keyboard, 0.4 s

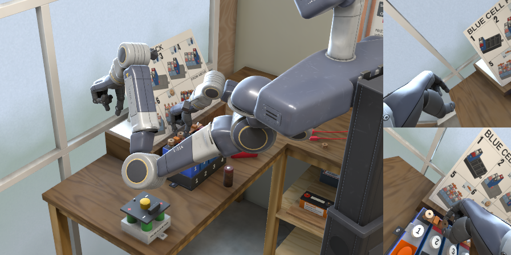R -26 937 1499, 0 100 0, -80 0 60, 5, tips 11 33 124, 19 61 126, 7 44 70, -10 42 62, -21 40 56. L -223 761 1344, 0 100 0, 78 0 -62, 14, tips 15 -26 125, 15 -67 125, 6 -44 74, -10 -40 66, -22 -39 59. Base. Camera 1085, 1 52 85, 100 -1 0

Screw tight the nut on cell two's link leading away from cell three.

R> z6 thumb -2 -17 4 index -3 17 4
